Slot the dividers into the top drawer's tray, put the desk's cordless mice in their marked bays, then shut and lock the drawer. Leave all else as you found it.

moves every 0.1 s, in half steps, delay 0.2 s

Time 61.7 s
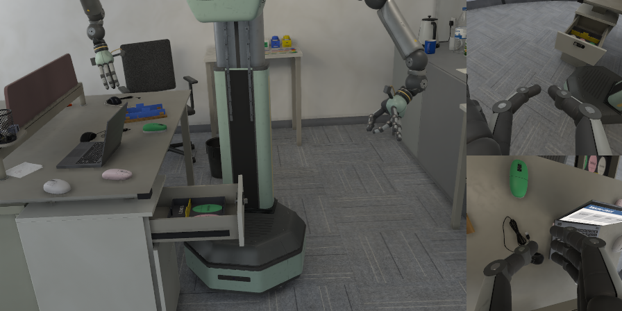C522 R365619769522593472512469406018t500482645i523517646m500517646r477517646e353493742 L619648653427557463455500589009t500515645i523398629m500488647r477399631e634540711

hold
hold
R501500503
R506504510502500501500
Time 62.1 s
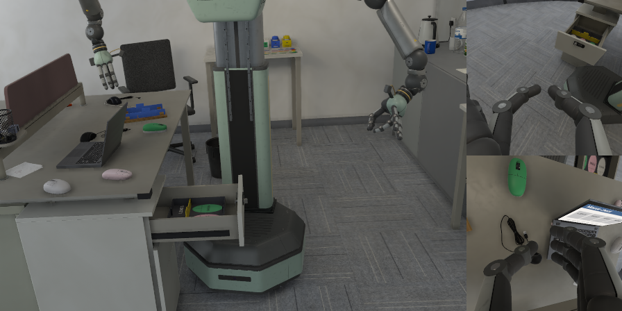C522 R365619769522593472513469406018t500482645i523517646m500517646r477517646e353493742 L619648654427557462454500589009t500515645i523398629m500488647r477399631e634540712

R512510520503498502500
R523518538505498503500
R534526558509496505500
R544534573510496506500
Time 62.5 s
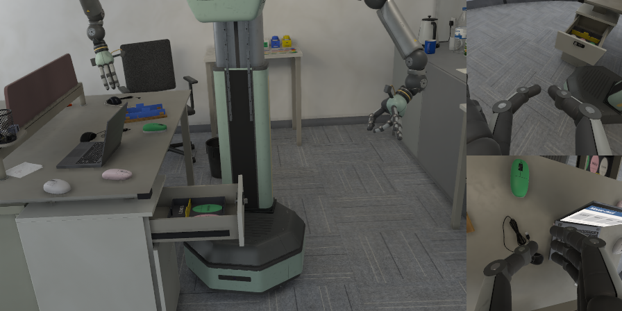C522 R367621772521594474514470405018t500482645i523517646m500517646r477517646e353496744 L619648654427557463454500589009t500515645i523398629m500488647r477399631e634540712

R549538580512496507500
R552540584514496508500
R552540584514494508500
R551540585514494508500
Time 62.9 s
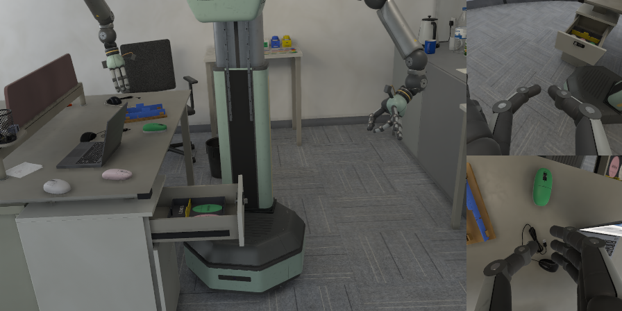C522 R378629791517597483518480404018t500482645i523517646m500517646r477517646e354507751 L619648654427557463454500589009t500515645i523398629m500488647r477399631e634540712

R550538583513496510500
R552540584513496510500
R550540583514494508500
R544536573512496507500
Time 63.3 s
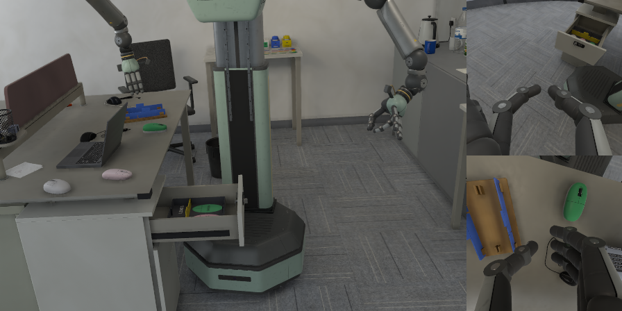C522 R388637807512599492522489403018t500482645i523517646m500517646r477517646e358520762 L619648654427557463454500589009t500515645i523398629m500488647r477399631e634540712

R540530564510496506500
R528520545507498504500
R516512525505498503500
R506506510
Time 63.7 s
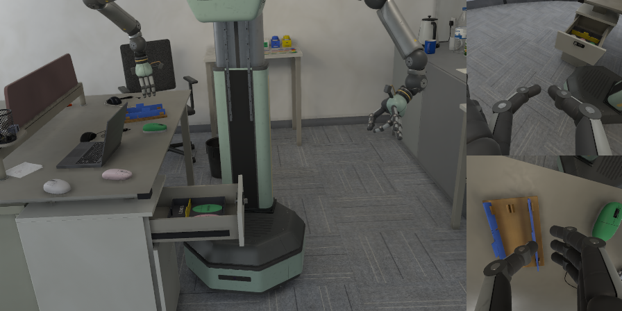C522 R398645823508600500526498403018t500482645i523517646m500517646r477517646e364530770 L619648654427557462454500589009t500515645i523398629m500488647r477399631e634540712

hold
hold
hold
hold
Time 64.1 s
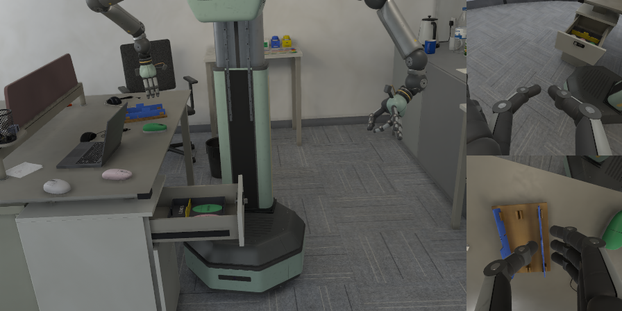C522 R399646825507600502527500404018t500482645i523517646m500517646r477517646e365531771 L619648654427557462454500589009t500515645i523398629m500488647r477399631e634540712

R496504500
R489510499
R482518499
R473526499
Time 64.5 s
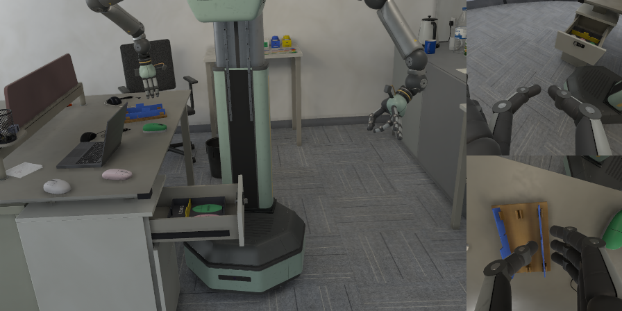C522 R398647825507600502527500404018t500482645i523517646m500517646r477517646e365531771 L619648654427557462454500589009t500515645i523398629m500488647r477399631e634540712

R467536498500502500500
R465542497
R470542497
R478540499
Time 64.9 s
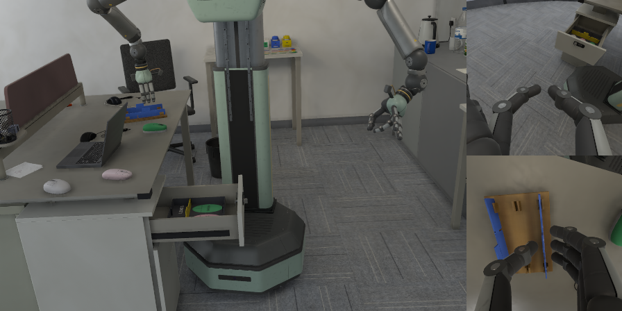C522 R392654825507600501526500403018t500482645i523517646m500517646r477517646e366534771 L619648654427557462454500589009t500515645i523398629m500488647r477399631e634540712

R487540499
R497538498
R498532499
R500526500t500501500i500499500m500499500r500499500
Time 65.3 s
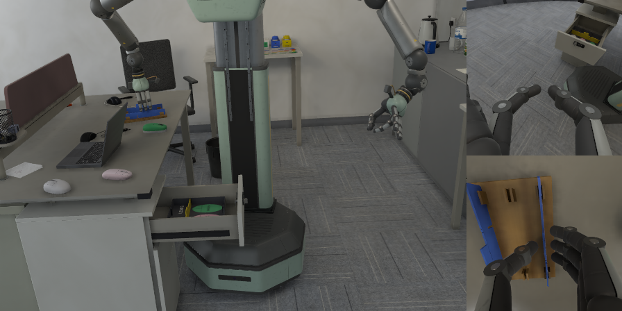C522 R388663825507600502526500403018t500482645i523517646m500517646r477517646e369539773 L619648654427557462454500589009t500515645i523398629m500488647r477399631e634540712

R500518500t500505500i500495500m500495500r500496500
R501512498
Rt500505500i500495500m500495500r500496500
R498500499t500505500i500495500m500495500r500496500
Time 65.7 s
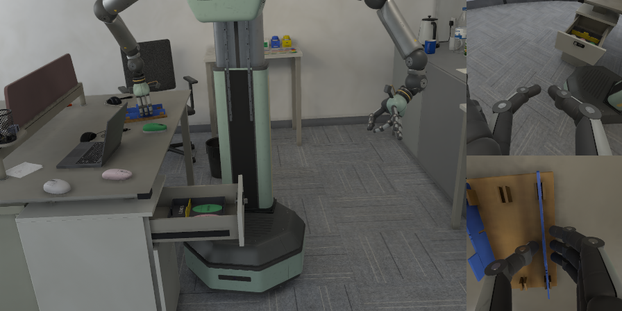C522 R389668825507600502526500403011t500485645i523514647m500514647r477514646e371541774 L619648654427557462454500589009t500515645i523398629m500488647r477399631e634540712

Rt500505500i500495500m500495500r500496500
Rt500505500i500495500m500495500r500496500
Rt500505500i500495500m500495500r500496500
Rt500499500i500495500m500499500r500496500
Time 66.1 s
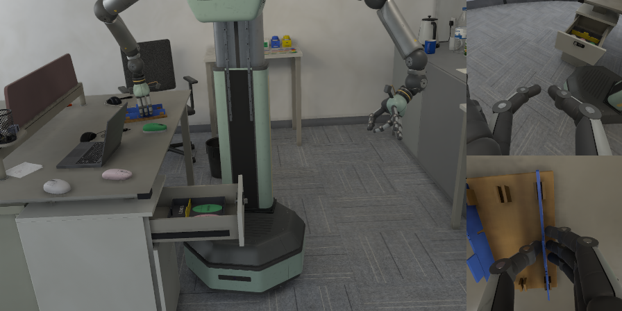C522 R388668825507600502526500403001t500490645i523509647m500509647r477510646e371542774 L619648654427557462454500589009t500515645i523398629m500488647r477399631e634540712

Rt500499500i500500499r500496501
Rt500506497i500497498m500496498r500499499
Rt500516493i500493497m500492497r500495497
Rt500524488i500488495m500487495r500491495
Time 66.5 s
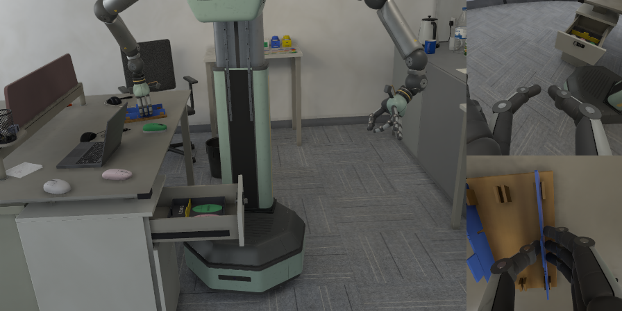C522 R388668825507600502526500403001t500489645i523508647m500508647r477507647e371541774 L619648654427557462454500589009t500515645i523398629m500488647r477399631e634540712

R498498499t500525486i500486494m500486494r500488495
R498490499t500523486r500488494
R500480500t500522487i500485493m500485493
R500464500
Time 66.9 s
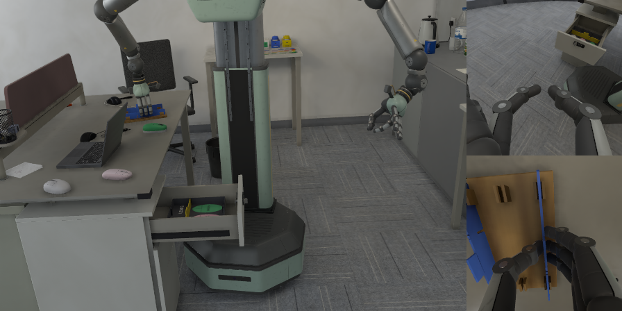C522 R388667825507600502526500403000t500492644i523507647m500507647r477507646e370541773 L619648654427557462454500589009t500515645i523398629m500488647r477399631e634540712

R501448498
R502438492
R504440480
R511450460498502499500
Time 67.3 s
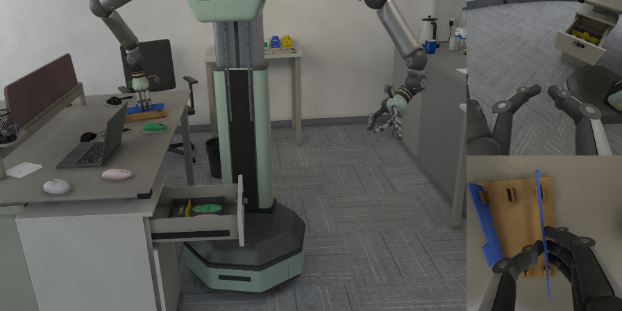C522 R389657824507600502526500403000t500492644i523507647m500507647r477507646e366534771 L619648654427557462454500589009t500515645i523398629m500488647r477399631e634540712

R517466441498504499500
R522480419498504499500
R527490403498504499500
R529496395498504499500
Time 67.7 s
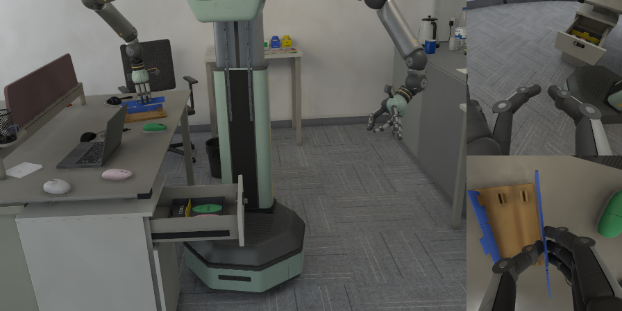C522 R393649809507600501523499403000t500492644i523507647m500507647r477507646e360525764 L619648654427557462454500589009t500515645i523398629m500488647r477399631e634540712

R529496395498504499500
R529496395498504499500
R531496396497506498500
R530498397497506498500
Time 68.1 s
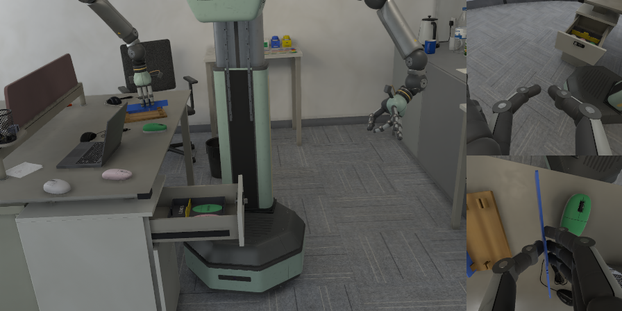C522 R399648789507600500521498402000t500492644i523507647m500507647r477507646e356519757 L619648654427557463454500589009t500515645i523398629m500488647r477399631e634540712

R530498397498504499500
R532496397498504499500
R534496398498506499500
R538500400497506498500
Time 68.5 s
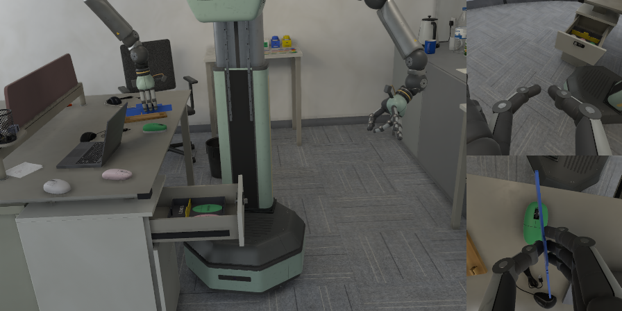C522 R406647766507600498517497402000t500492644i523507647m500507647r477507646e355515753 L619648654427557463454500589009t500515645i523398629m500488647r477399631e634540712

R540504399496504500500
R542510400497504501500
R543514402498506499500
R545516403498506499500
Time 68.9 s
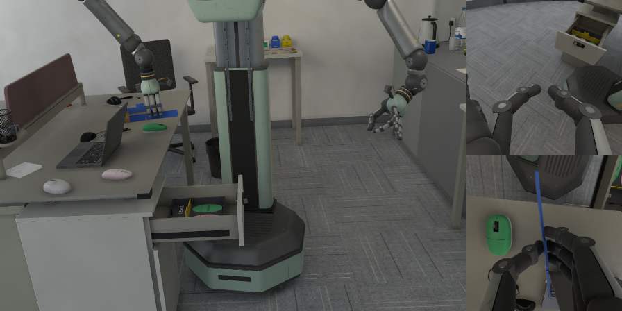C522 R415648744507600495513495401000t500492644i523507647m500507647r477507646e355520752 L619648654427557463454500589009t500515645i523398629m500488647r477399631e634540712

R545518406498504499500e513568484
R551520405498504499500e515578477
R551520409498506499500
R556518412498506499500
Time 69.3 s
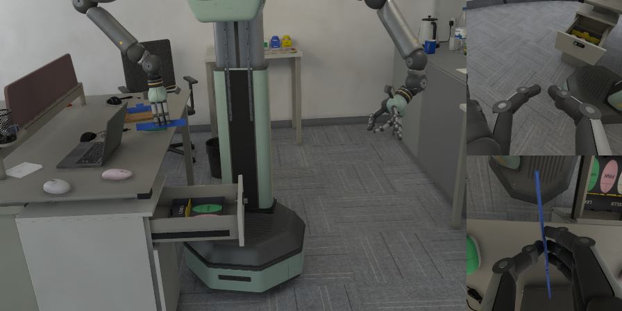C522 R425652723507600494510493401000t500492644i523507647m500507647r477507646e358534749 L619648654427557463454500589009t500515645i523398629m500488647r477399631e634540712

R558518413498504499500
R561518415498504499500
R565518417500504500500
R565518417500504500500
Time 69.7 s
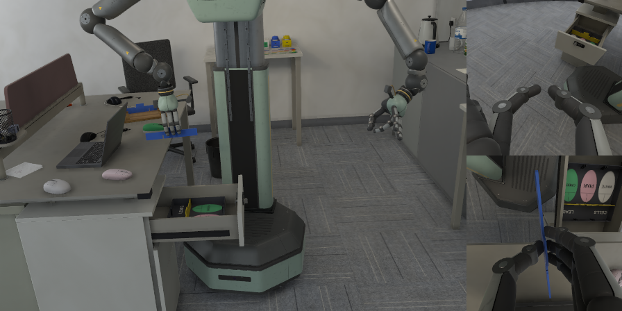C522 R440657701508599491505491401000t500492644i523507647m500507647r477507646e365554741 L619648653427557463454500589009t500515645i523398629m500488647r477399631e634540712

R563520416498506499500
R555528421t500521488i500486494m500484492
R548538426497504501500e561554444
R535552433497506501500e551538450
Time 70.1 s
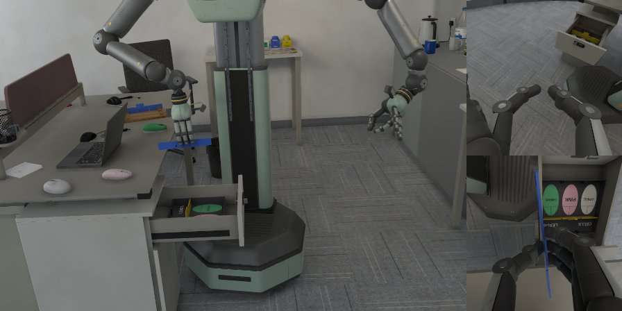C522 R452662684508599491502490400000t500492644i523507647m500507647r477507646e379572730 L619648653427557463454500589009t500515645i523398629m500488647r477399631e634540712

R523566437498506499500
R511578444497504498500
R500586450496504500500
R497588460497504501500
